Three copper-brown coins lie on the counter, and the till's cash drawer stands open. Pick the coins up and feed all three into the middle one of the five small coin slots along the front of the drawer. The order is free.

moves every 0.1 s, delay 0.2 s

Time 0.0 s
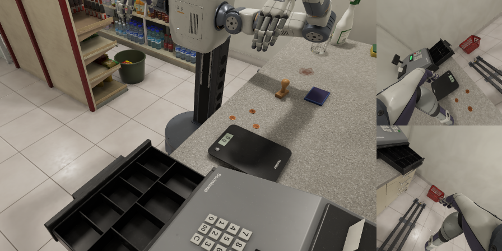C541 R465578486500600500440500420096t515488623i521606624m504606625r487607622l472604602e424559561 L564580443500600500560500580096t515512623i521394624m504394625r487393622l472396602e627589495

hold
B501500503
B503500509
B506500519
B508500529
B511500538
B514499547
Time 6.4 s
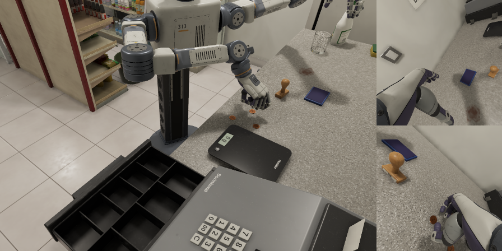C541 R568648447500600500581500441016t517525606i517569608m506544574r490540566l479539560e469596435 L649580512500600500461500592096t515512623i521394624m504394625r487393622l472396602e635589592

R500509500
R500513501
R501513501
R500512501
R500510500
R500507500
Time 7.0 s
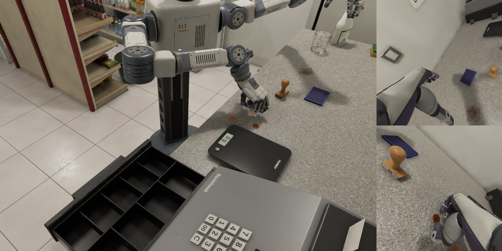C541 R568652447500600500581500441016t517525606i517569608m506544574r490540566l479539560e469599434 L649580512500600500461500592096t515512623i521394624m504394625r487393622l472396602e635589592

R500504499
R500503500
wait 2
Rt501505500i500496501
hold
Ri500496501
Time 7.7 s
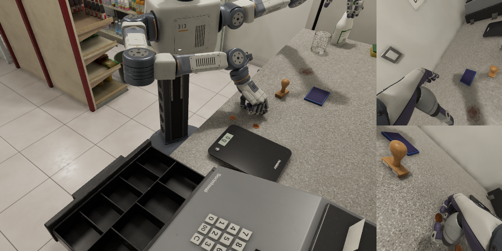C541 R568654447500600500581500441016t517525606i517568607m506544574r490540566l479539560e469600434 L649579512500600500461500592096t515512623i521394624m504394625r487393622l472396602e635589592

Ri500496501
Ri500496501
Rt500498500i500499500
Rt500501499i501498499m500500497r500500498l500500498
Rr500500497
R499501500t500503499i500496499m500500497r500500497l501500497
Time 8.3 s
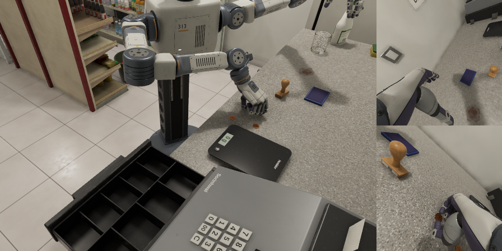C541 R569654447500600500581500441010t518529606i518564607m506543574r490540566l479539560e469600434 L649580512500600500461500592096t515512623i521394624m504394625r487393622l472396602e635589592

R499497500m500500497r500500497
R500492500m500500497r500500497l501501498
R500487500m500500497r500500497l500500498
R500485500
R500483500m500500497r500501497l500500498
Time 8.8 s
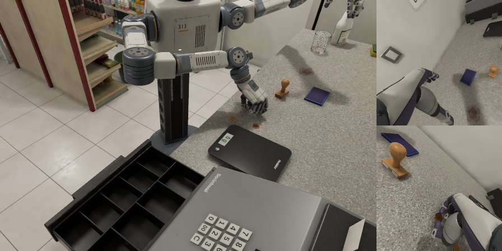C541 R568653447500600500581500441010t518529606i518564607m506544569r490540562l479540556e469599434 L649580512500600500461500592096t515512623i521394624m504394625r487393622l472396602e635589592

R500486500
hold
Rm500501498r499501499l500501499
R500500500
hold
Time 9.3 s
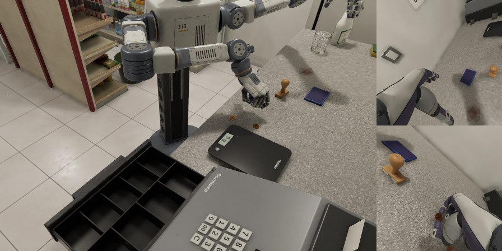C541 R568647447500600500581500441010t518529606i518564608m506544565r490541558l479540553e469596435 L649580512500600500461500592096t515512623i521394624m504394625r487393622l472396602e635589592

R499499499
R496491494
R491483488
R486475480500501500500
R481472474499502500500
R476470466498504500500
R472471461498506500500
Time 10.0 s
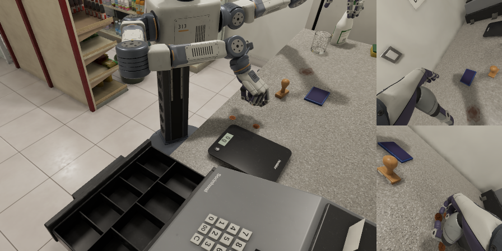C541 R565641442500600500580500440010t518529606i518564608m506545564r490541558l478541553e465593434 L649580512500600500461500592096t515512623i521394624m504394625r487393622l472396602e635589592

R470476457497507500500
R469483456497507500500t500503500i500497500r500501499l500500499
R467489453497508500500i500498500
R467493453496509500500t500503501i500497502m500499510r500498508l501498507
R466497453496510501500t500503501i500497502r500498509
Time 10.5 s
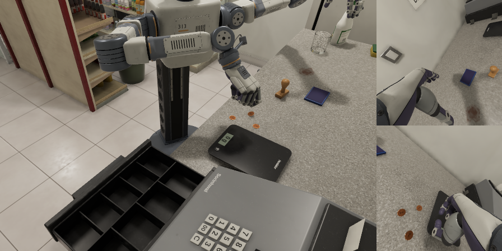C541 R551628423500600496574497433005t518532605i518560606m506545564r490542558l478541553e450588434 L649580512500600500461500592096t515512623i521394624m504394625r487393622l472396602e635589592

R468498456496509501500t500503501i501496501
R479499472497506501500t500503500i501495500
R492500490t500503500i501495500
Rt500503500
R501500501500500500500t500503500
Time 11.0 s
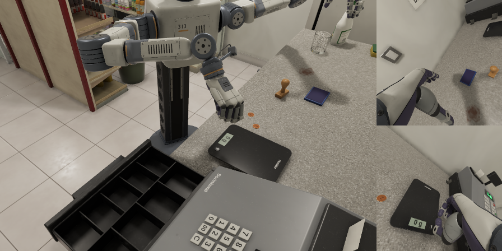C541 R535626401498600490564494423000t518536607i519554608m506544574r490540566l479539560e438589436 L649579512500600500461500592096t515512623i521394624m504394625r487393622l472396602e635589592

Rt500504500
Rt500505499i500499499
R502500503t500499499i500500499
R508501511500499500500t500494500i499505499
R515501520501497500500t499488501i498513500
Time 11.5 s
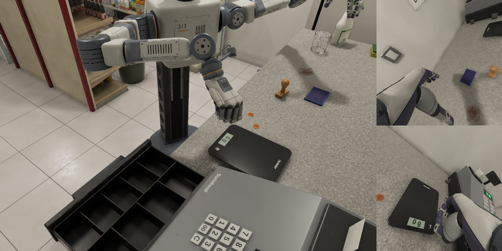C541 R535626401498599490563493423000t518540607i520552609m506544574r490540566l479539560e438589436 L649580512500600500461500592096t515512623i521394624m504394625r487393622l472396602e635589592

R522502529502495500500t500487501i498515500
R526504535503493500500t500490501
R530508540504492500500t500495500
R531512540504491500500t500498499
R531516541504490499500i500501500
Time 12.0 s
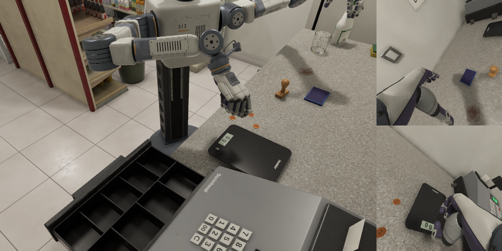C541 R543627412499600492568495427014t517527608i518567608m506544574r490540566l479539560e444589435 L649580512500600500461500592096t515512623i521394624m504394625r487393622l472396602e635589592

R530521540504491499500
R527526536504492500500
R524529532503494500500
R520529526
R514525519500499499500
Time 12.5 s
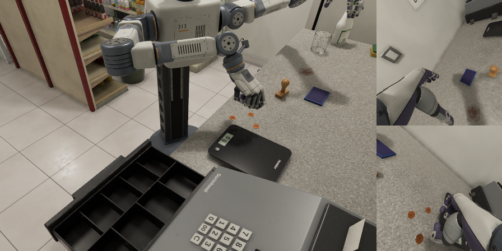C541 R557634431500600498578499437017t517525607i517569608m506544574r490540566l479539560e457592434 L649580512500600500461500592096t515512623i521394624m504394625r487393622l472396602e635589592

R509519514
R505512508
R503506504
hold
hold
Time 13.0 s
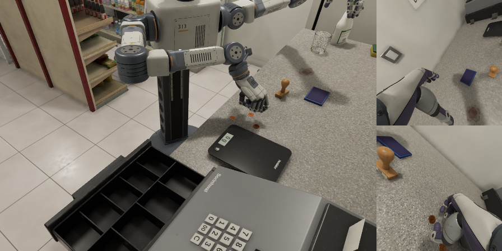C541 R565646441500600500580500441017t517525607i517569608m506544574r490540566l479539560e465598434 L649580512500600500461500592096t515512623i521394624m504394625r487393622l472396602e635589592

hold
R500503499
R500508499
R500513500
R499513500
R499512500
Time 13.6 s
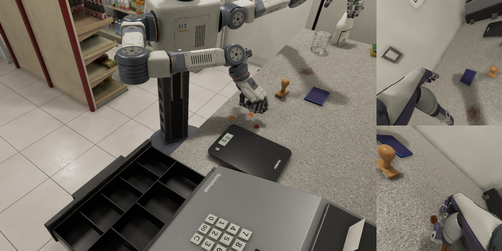C541 R566648442500600500580499441017t517525607i517569608m506544574r490540566l479539560e465599434 L649580512500600500461500592096t515512623i521394624m504394625r487393622l472396602e635589592

R500509500
R500507500
R500504500
hold
R500502500
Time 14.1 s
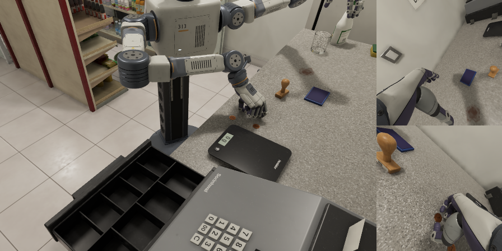C541 R566654442500600500580500441017t517525607i517569608m506544574r490540566l479539560e465602434 L649580512500600500461500592096t515512623i521394624m504394625r487393622l472396602e635589592

Ri499500500
Rt499500500
hold
Rt500505500i500496501
hold
Ri501495500
Ri500495500
Rt500502500i500495500
Rt500498500i500499500
